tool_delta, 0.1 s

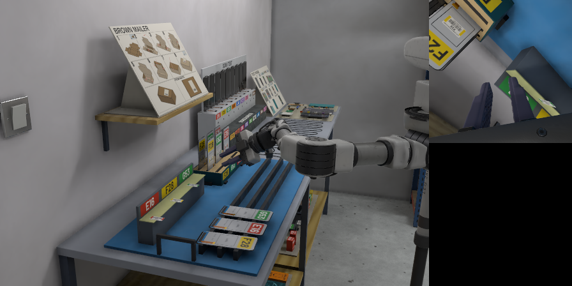R 30 494 1471, -80 51 30, 23 74 -64, 24. Camera 632, 0 28 96, 100 1 0

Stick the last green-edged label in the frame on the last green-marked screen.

R453542507500499469500
